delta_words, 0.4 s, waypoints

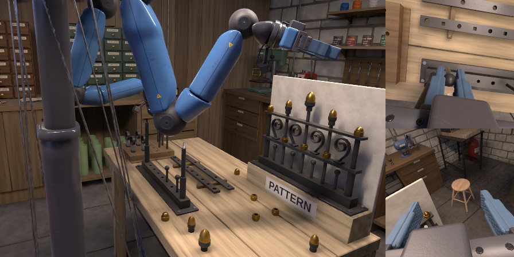R 339 -5 778, 95 29 -12, -13 0 -99, 94. L -141 360 1357, 25 96 13, 43 1 -90, 18. Base. Camera 573, 1 25 97, 100 -3 0

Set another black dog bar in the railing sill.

R right 0 L right 5 down 59 near 121 cw 28 tipright 2 close 18 B500500500
